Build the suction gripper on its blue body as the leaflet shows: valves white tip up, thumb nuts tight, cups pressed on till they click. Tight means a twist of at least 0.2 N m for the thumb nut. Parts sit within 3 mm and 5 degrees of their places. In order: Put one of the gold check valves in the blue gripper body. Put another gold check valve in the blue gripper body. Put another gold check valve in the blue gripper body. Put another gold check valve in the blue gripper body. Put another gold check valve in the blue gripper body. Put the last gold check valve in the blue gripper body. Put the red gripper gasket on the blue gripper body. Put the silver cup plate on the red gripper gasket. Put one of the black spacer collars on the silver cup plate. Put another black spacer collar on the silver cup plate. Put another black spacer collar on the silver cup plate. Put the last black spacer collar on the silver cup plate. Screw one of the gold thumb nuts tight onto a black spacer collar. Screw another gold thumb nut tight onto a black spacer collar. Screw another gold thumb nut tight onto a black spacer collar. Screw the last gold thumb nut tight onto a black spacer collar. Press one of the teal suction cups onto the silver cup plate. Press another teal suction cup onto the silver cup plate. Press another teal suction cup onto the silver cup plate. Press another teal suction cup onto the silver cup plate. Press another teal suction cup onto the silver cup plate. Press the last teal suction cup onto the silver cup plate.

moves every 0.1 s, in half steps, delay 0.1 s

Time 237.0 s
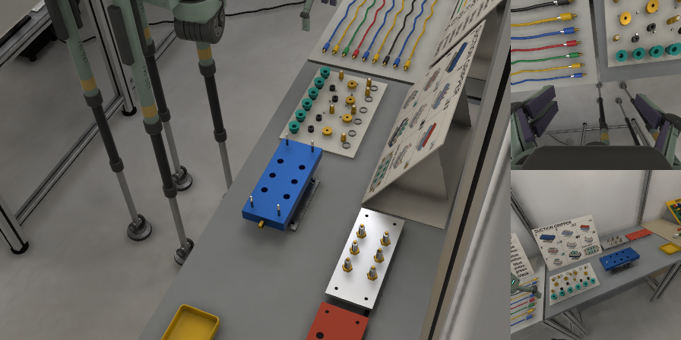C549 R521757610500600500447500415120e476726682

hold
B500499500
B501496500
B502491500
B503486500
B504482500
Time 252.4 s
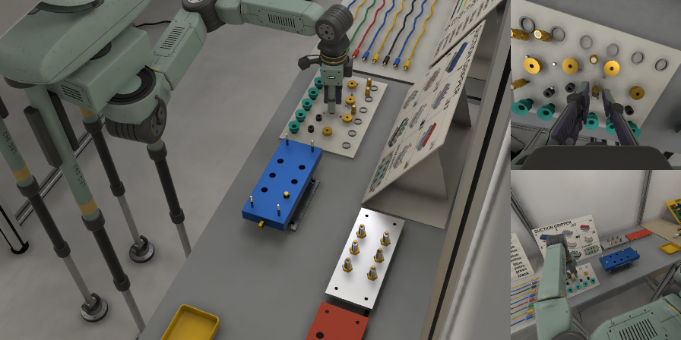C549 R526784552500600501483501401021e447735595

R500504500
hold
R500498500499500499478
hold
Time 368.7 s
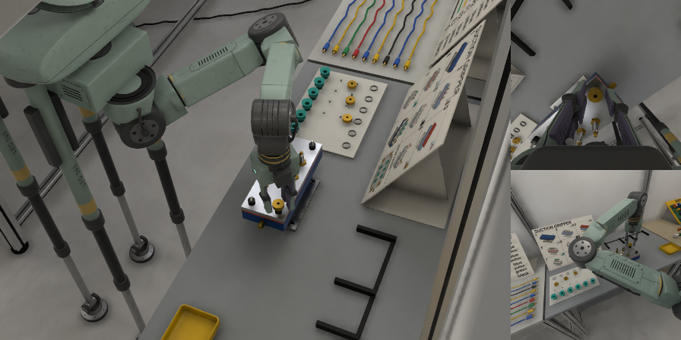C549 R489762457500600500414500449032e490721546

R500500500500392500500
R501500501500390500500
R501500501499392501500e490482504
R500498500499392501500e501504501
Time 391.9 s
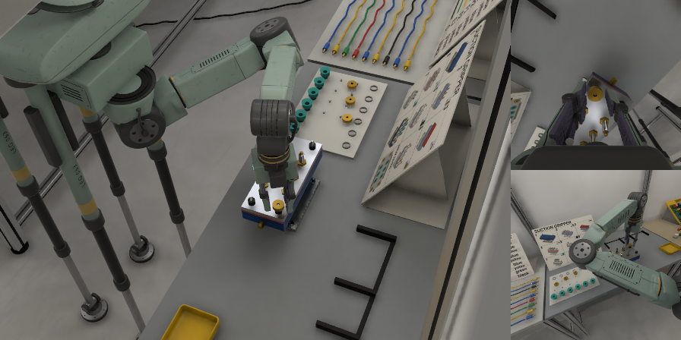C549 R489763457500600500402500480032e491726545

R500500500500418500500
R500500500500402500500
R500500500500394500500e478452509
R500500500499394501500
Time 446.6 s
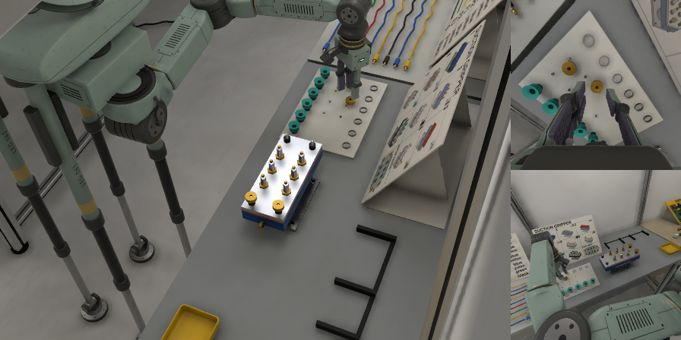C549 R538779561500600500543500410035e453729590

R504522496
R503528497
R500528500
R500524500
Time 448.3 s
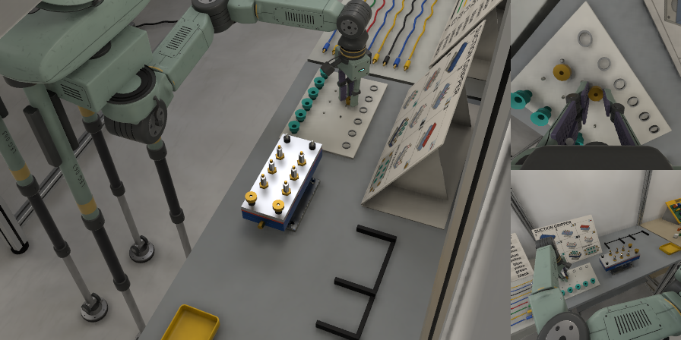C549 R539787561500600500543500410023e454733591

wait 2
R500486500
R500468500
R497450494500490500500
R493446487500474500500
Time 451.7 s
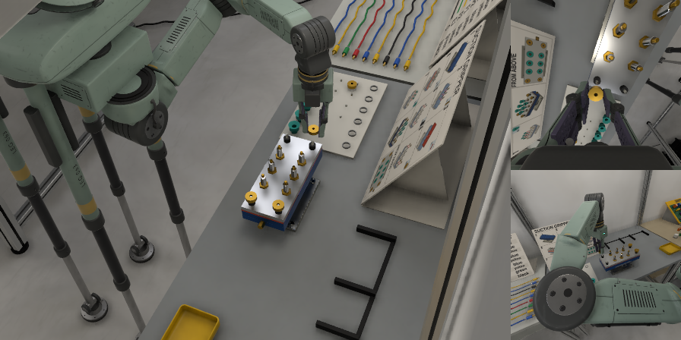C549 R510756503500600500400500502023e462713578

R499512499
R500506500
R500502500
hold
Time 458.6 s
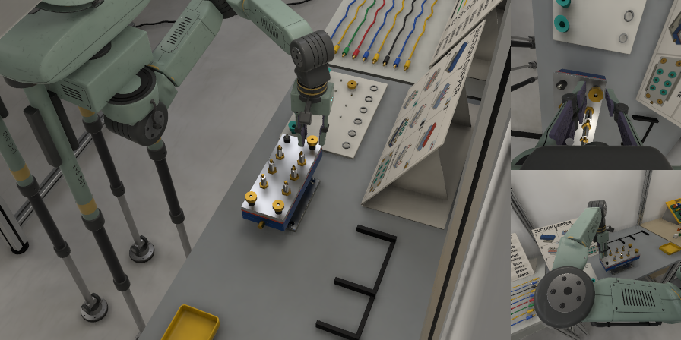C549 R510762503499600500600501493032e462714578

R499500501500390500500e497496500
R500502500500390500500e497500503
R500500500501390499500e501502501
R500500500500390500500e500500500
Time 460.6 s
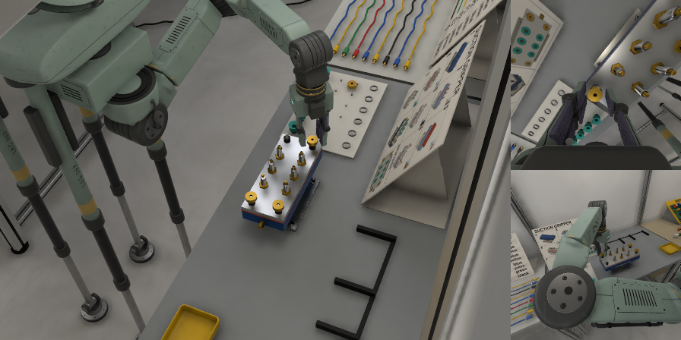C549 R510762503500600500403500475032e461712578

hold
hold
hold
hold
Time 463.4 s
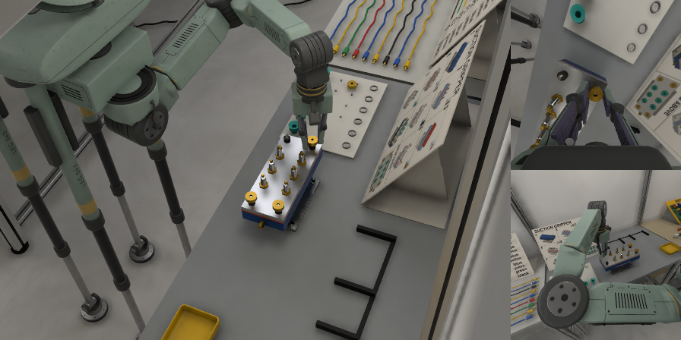C549 R510762503500600500599500483023e466721579

R499500501500606500500e501502499
R500500500501604501500e504500496
R499500499500604500500e499494499
R500500500500602500500e500500500
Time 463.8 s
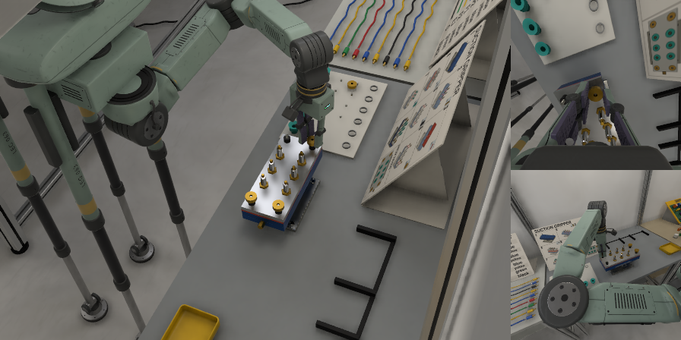C549 R510762503500600500557500418023e466722579

R500500500500604500500e500500500
R500500500500606500500e501502499
R500500500500606500500e499494499
R500500500500604500500e500500500
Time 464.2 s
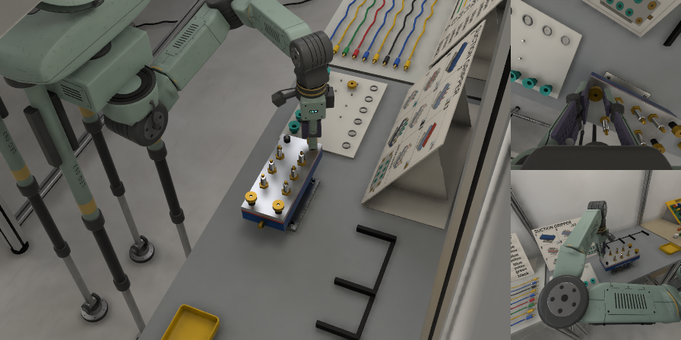C549 R510762503500600500484500401023e466721579

R500500500500600500500
R500500500500584500500
R499500499500560500514
R499500499500534500509
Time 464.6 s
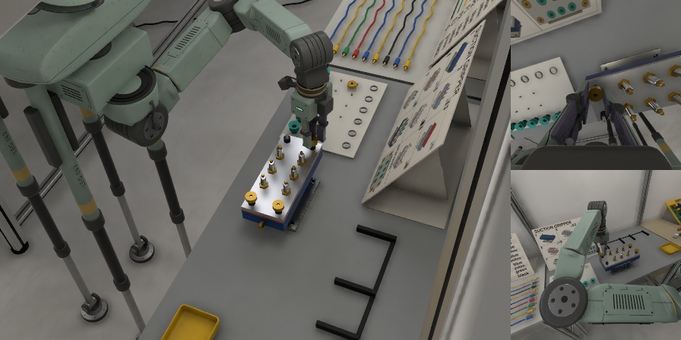C549 R510762503500600500426500432023e468726579

hold
hold
hold
hold
R500500500500472500500
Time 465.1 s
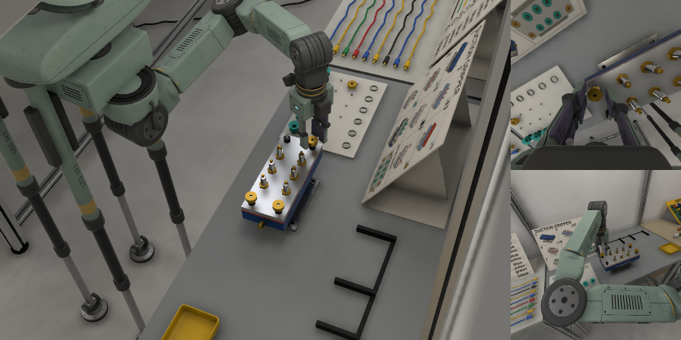C549 R510762503500600500420500440032e468727579

R500500500500444500500e486472502
R500500500500418500500
R500498500500400500500
R501500501500392500500
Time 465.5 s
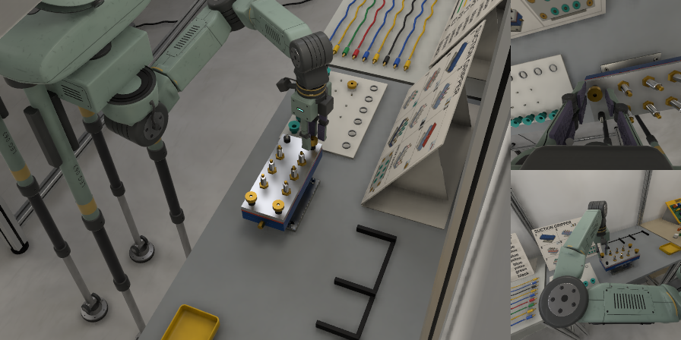C549 R510762503500600500456500410032e465720579

R501500501500392500500e478452496
R500500500500392500500e485468498
R500498500500390500500e492484500
R500500500500392500500e501506501
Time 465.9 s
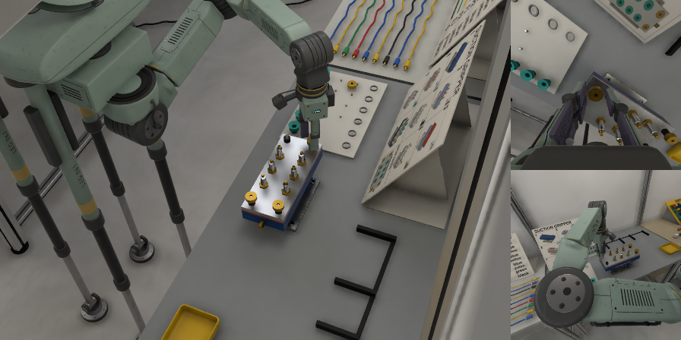C549 R510762503500600500536500407032e462713578

R501500501500392500500e500502500
R500500500500390500500e501504501
R500500500500390500500e497496500
R500500500500392500500e499498499
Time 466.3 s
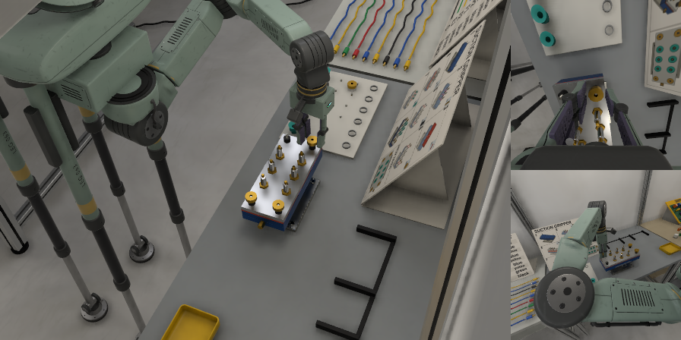C549 R510762503500600500592500462032e462713578

R501500501500390500500e501504501
R500500500500392500500e500500500
R500500500500392500500e503506500
R500500500500392500500e501504501
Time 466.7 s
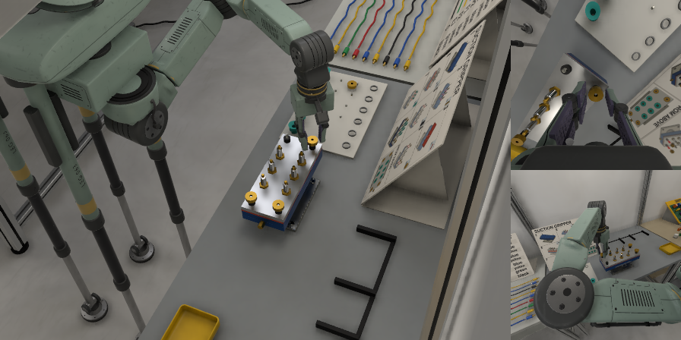C549 R510762503500600500591500542032e462714579

R500500500500392500500e501502501
R499500501501392501500e497494500
R499500501500390500500e499498499
R500500500501390499500e501502499
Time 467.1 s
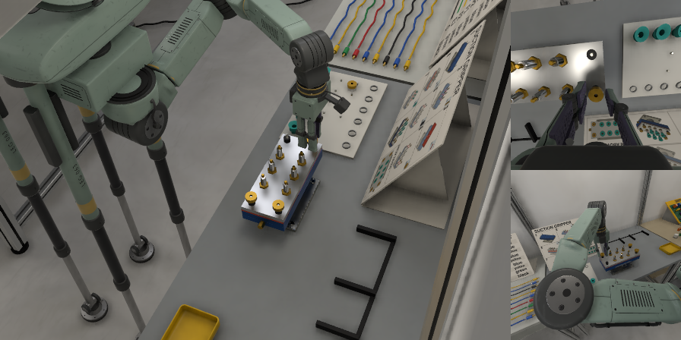C549 R510762503499600500532500595032e462713579

R500500500500392500500e500500500
R500500500500392500500e503506500
R500500500500392500500e499496499
R499500499500392500500e500500500
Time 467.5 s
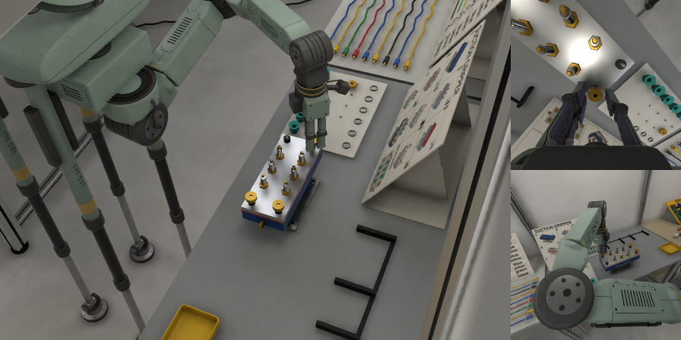C549 R510762503500600500453500588032e462714579

R499500499500390500500e499496499
R500500500500392500500e501502499
R500500500501392501500e503504500
R500500500500414500500e506508500
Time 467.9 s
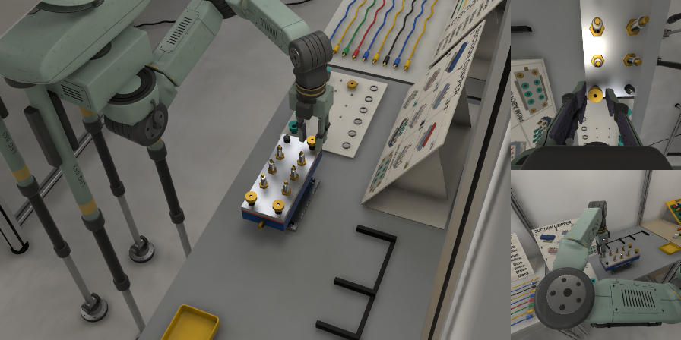C549 R510762503500600500403500526032e462714578

R500500500500438500500
R500500500500466500500
hold
hold
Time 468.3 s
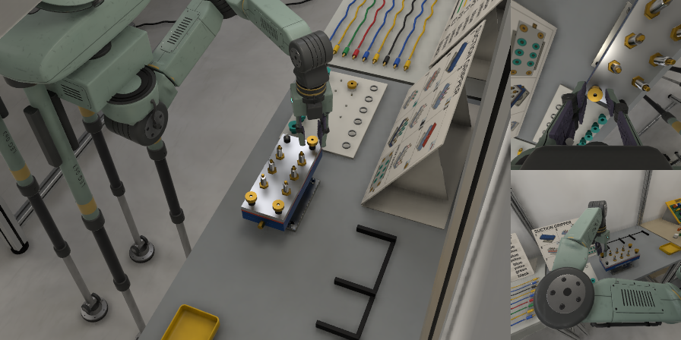C549 R510762503500600500401500487032e462713578

R500500500500502500477
hold
R500500500500500500500
hold
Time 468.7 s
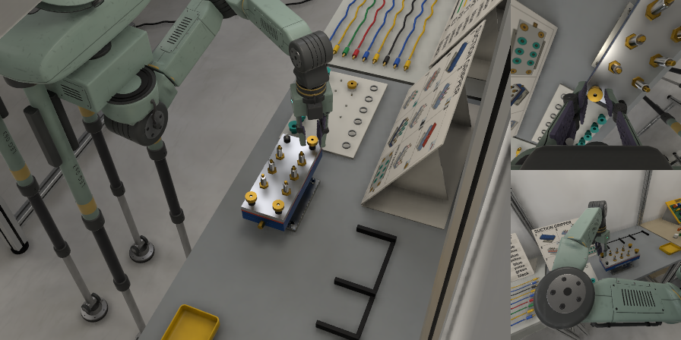C549 R510762503500600500401500488024e462713578

hold
hold
hold
hold
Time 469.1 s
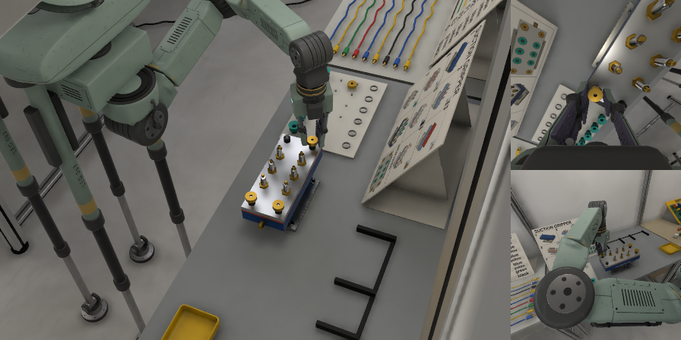C549 R510762503500600500401500487023e462713578

R500500500500526500500
R500500500500556500500
R500500500500584500500e520540504
R500500500500600500500
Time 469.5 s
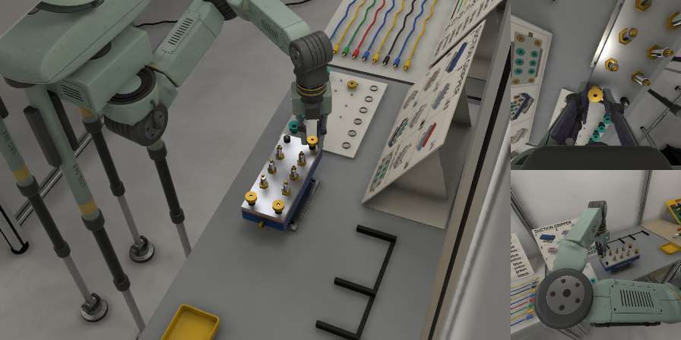C549 R510762503500600500401500515023e464718579

R500500500499608501500e513528502
R500500500499606501500e506512500
R500500500500608500500e503504500
R500500500500610500500e501502499
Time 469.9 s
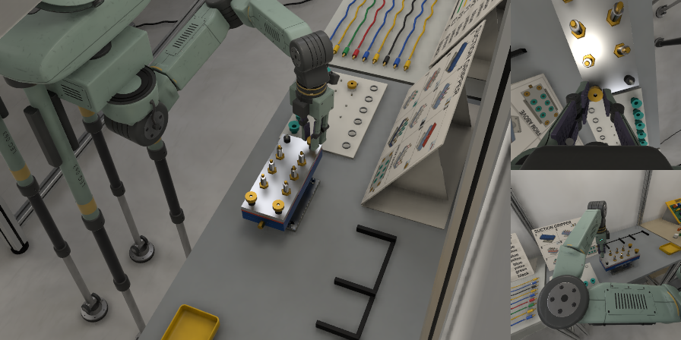C549 R510762503500600500442500581023e466722579

R500500500500608500500e496490498
R500500500500610500500e500502500
R499500499500612500500e500498500
R499500499500610500500e503504500
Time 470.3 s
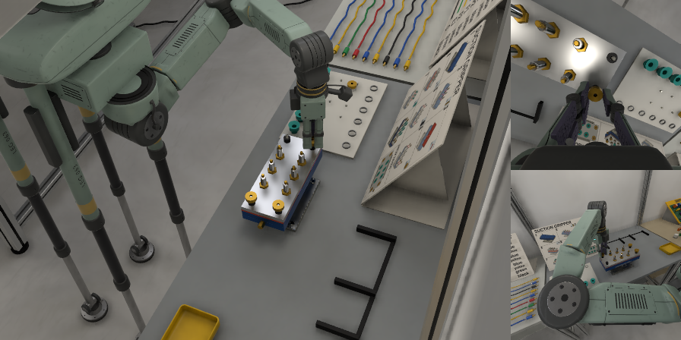C549 R510762503500600500519500598023e466722579

R499500499500610500500e499498501
R499500499500608500500e501506501
R499500499500608500500e499496499
R499500499500608500500e501502499
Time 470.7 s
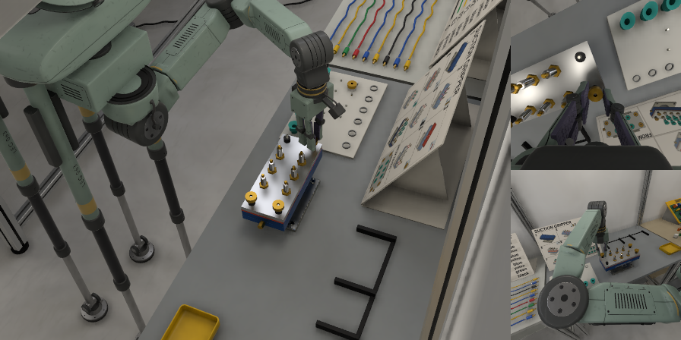C549 R510762503500600500585500552023e466722579

R499500499500608500500e500498500
R499500499500610500500e503504500
R497500500500612500500e499496499
R497500500500610500500e499496499
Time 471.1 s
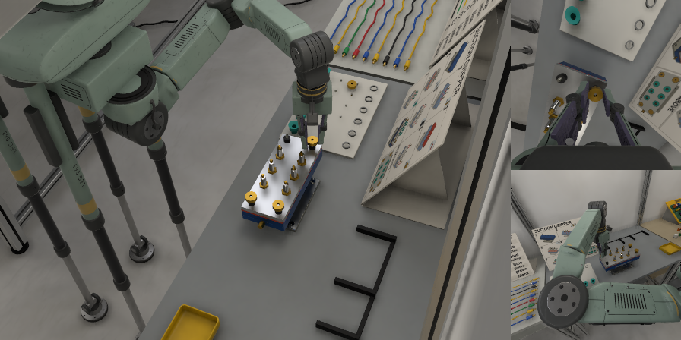C549 R510762503500600500596500473023e466722579

R497500500500608500500e497494500
R497500500500610500500e501502499
R497500500500610500500e499496499
R497500500500610500500e501502499
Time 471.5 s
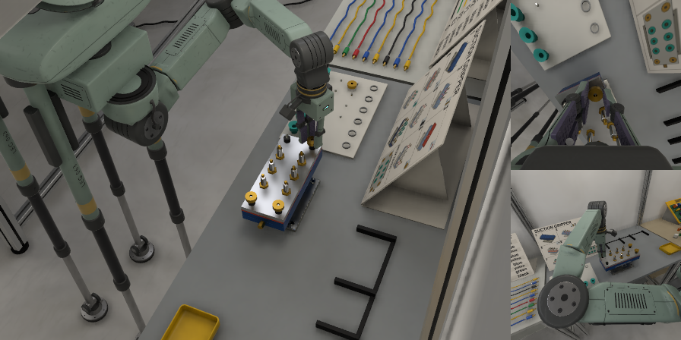C549 R510763503500600500547500412023e466721579

R497500500500610500500e500500500
R497500500500610500500e501506501
R499500501500608500500e499500501
R499500501500608500500
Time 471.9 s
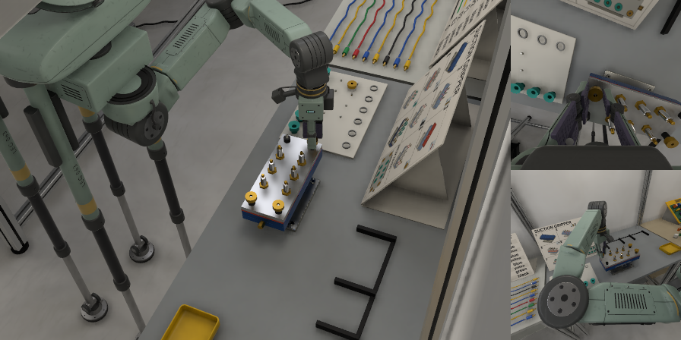C549 R510763503500600500467500405023e466722579

R499500501500586500500e510520499
R500500500500560500515
R500500500500532500509
R500500500
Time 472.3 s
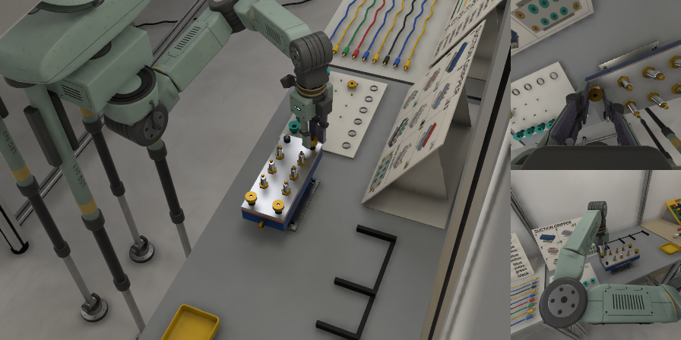C549 R510763503500600500422500438027e468726579

hold
R500500500500500500500
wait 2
R500500500500474500500
R500500500500444500500
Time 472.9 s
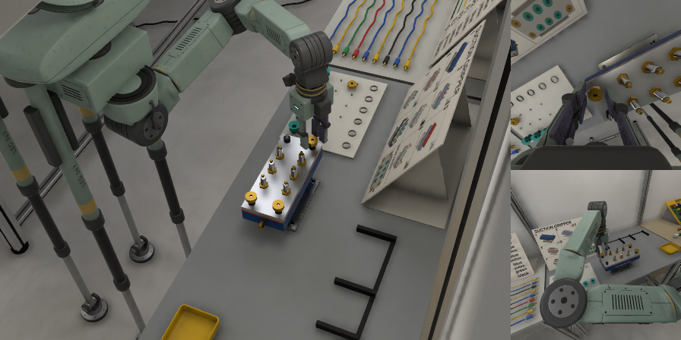C549 R510763503500600500422500438032e467725579

R500500500500418500500
R500500500501402501500e482456498
R500500500500392500500
R500498500500388500500
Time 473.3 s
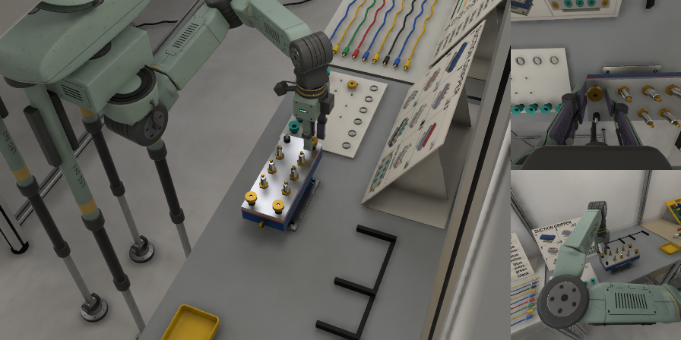C549 R510763503500600500475500403032e464717579

R500500500500390500500e489478497
R500500500500390500500e496494498
R501500499500390500500e501504501
R501500501500390500500e497496500
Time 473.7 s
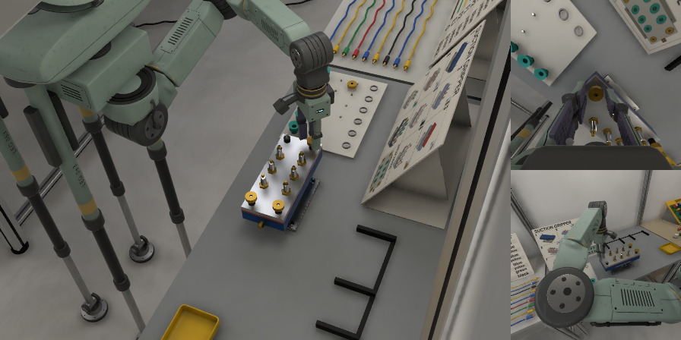C549 R510763503500600500554500416032e462714578

R501500501500392500500e499498501
R500500500500390500500e501506501
R500500500500390500500e500502500
R500500500500388500500e501506501
